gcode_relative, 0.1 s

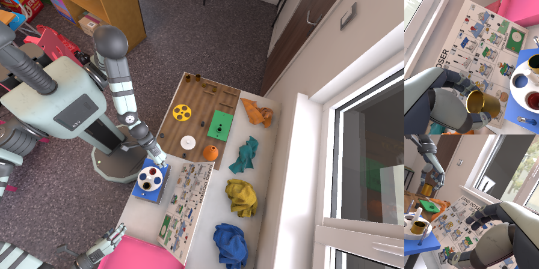R 534 -239 1006, -15 64 -75, 48 71 51, 50, tips 13 8 105, 20 71 105, 5 71 105, -8 34 55. L 478 62 1003, 1 1 -100, -99 17 -1, 29, tips 12 -18 104, 20 -60 105, 6 -59 105, -8 -35 47. Base. Camera 677 -5 1829, -14 33 -93, 79 60 10

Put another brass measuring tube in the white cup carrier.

T1 G91 G1 X0.0 Y0.0 Z0.0 A0.0 B0.0 C0.0 S49.6
T2 G91 G1 X-4.6 Y-14.5 Z-12.7 A0.1 B0.0 C0.4 S14.3
